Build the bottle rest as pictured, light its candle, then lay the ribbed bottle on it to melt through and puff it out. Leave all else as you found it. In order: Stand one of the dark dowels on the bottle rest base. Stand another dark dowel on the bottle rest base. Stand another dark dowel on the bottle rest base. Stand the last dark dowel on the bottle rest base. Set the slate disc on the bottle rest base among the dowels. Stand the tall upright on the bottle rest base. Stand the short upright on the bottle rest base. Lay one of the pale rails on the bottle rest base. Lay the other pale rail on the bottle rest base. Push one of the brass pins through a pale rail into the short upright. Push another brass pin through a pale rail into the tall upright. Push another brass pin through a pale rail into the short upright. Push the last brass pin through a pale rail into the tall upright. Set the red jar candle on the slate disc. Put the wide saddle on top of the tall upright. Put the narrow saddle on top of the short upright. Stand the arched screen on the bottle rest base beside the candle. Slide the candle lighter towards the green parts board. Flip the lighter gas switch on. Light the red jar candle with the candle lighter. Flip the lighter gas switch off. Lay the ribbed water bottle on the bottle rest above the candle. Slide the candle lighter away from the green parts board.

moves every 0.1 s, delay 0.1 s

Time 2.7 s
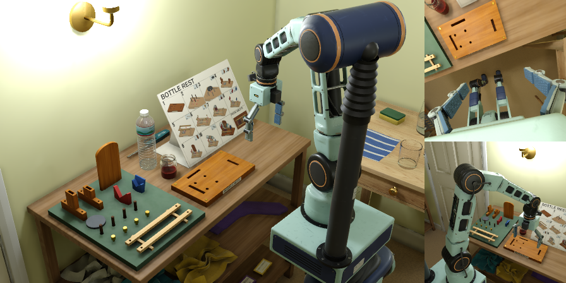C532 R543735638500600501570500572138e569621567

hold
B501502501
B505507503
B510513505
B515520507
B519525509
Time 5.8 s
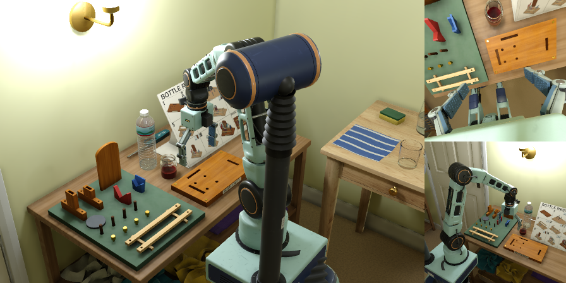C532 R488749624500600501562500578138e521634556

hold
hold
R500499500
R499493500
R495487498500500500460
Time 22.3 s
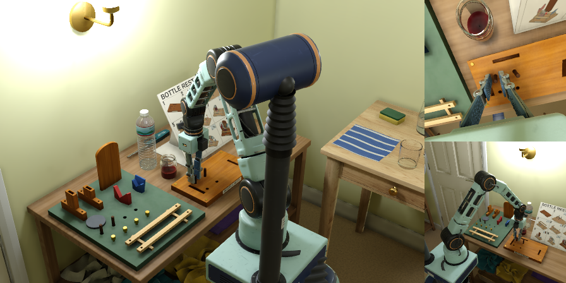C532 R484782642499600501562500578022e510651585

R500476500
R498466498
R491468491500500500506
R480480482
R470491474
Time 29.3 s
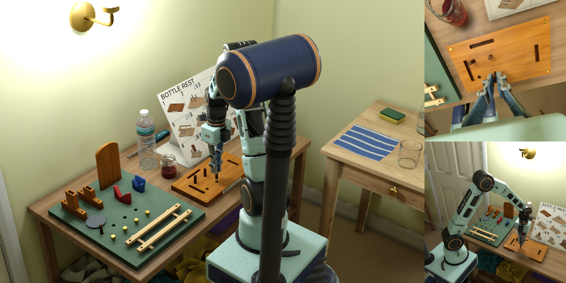C532 R503776644499600500562500578009e520646582

R500509499501500500500
R500512500
R500512500
R500511500
R500509500
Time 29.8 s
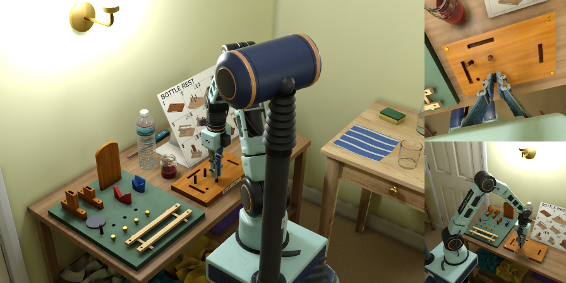C532 R503782644499600501562499578009e519648585

hold
R500501500
hold
hold
R500501500500500500513
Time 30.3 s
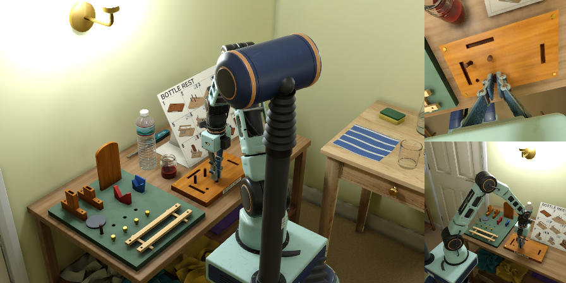C532 R503783644499600501562499578009e519649585

hold
hold
hold
R500496500
R500488500
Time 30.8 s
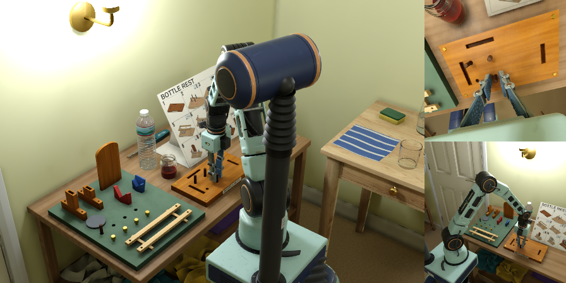C532 R503782644499600501562499578022e519648585

R500478500
R499467499
R492468494500500500506
R482478486
R472490478499500500500
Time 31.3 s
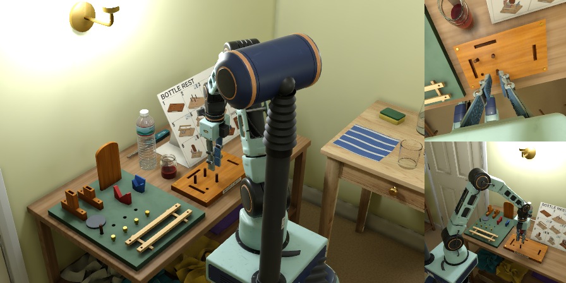C532 R499768641499600502562499578028e520642575

R464497473
R460500470
R459501469
R459500469
R459500469
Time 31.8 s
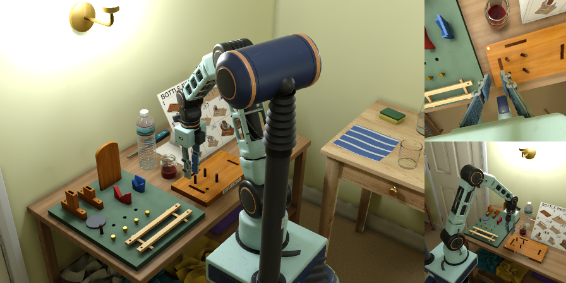C532 R477768625499600501562499578028e513640568

R459500469
R459500469
R458500469
R459500470
R459500470
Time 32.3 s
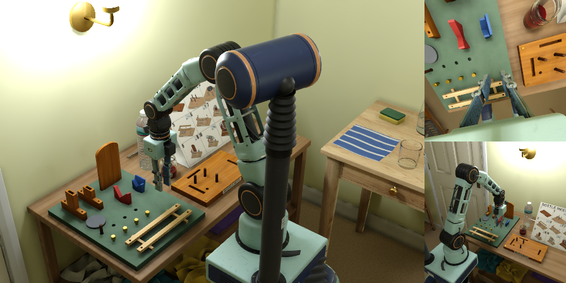C532 R454768607499600501562500578028e505641562

R459500470
R459501468
R459500469
R459500470
R459500470
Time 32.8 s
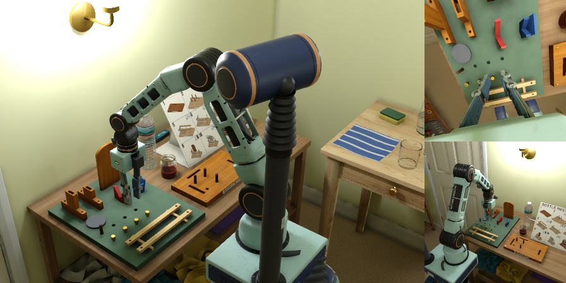C532 R431768590499600501562500578028e494644558

R460500469
R461500471
R469503477
R478507483
R487510490
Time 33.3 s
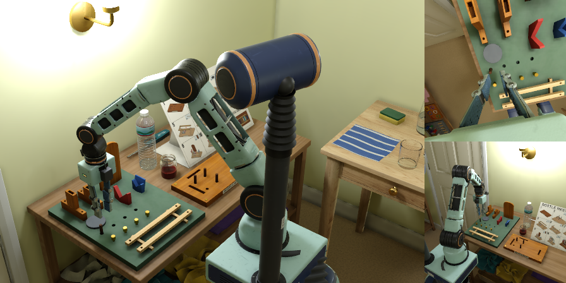C532 R413769576499600501562500578028e483650555

R495511497
R499509500
hold
hold
hold
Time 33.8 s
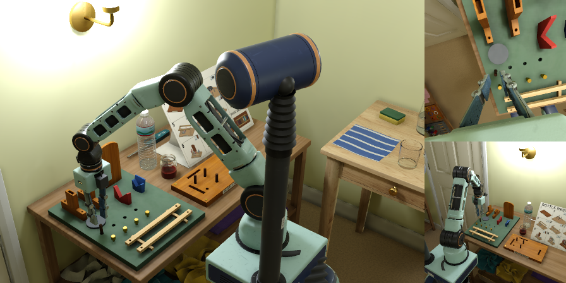C532 R411773575499600500562500578028e481651555

R500506500
R500512500
R500518500
R500520500
R500517500
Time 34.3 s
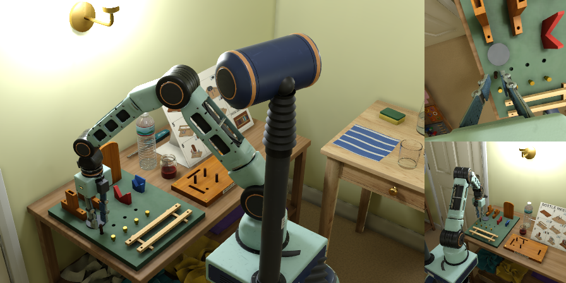C532 R411780575499600500562500578028e478654556

R500512500
hold
R500501500
hold
R500500500500500500472
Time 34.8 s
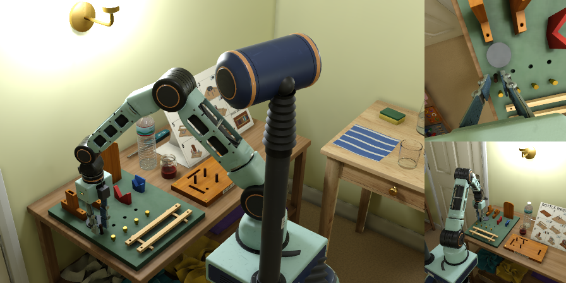C532 R411783575499600500562501578028e476656556

hold
hold
hold
hold
hold
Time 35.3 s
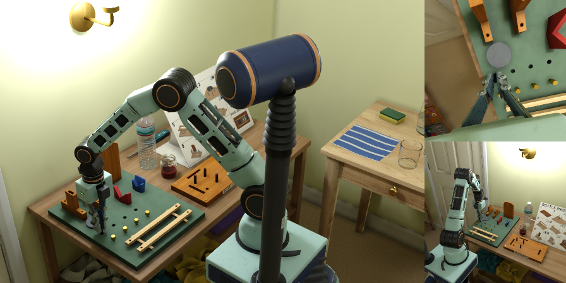C532 R411783575499600500562501578009e476656556

R500496500
R500488500
R503480502
R508473506
R518476512
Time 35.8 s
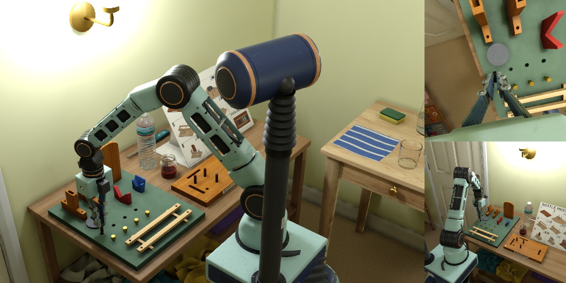C532 R413775576498600501562501578009e481651556

R530486520
R539495527
R542499530
R542500530
R542500529
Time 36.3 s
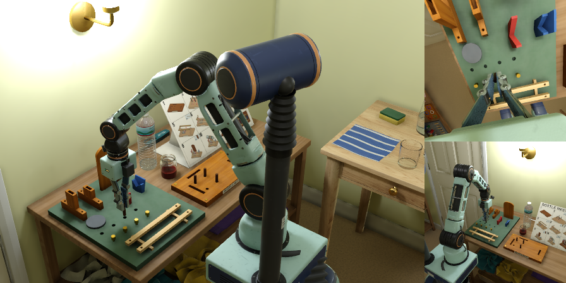C532 R434771591498600500562501578009e494644559

R542500529
R542500529500500499500
R542500530
R542500530
R542500530
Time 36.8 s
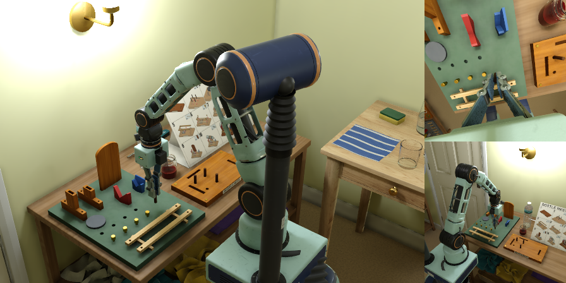C532 R457771607499600500562501578009e505641563

R542500529
R542500530
R542500530
R542500530
R541500529
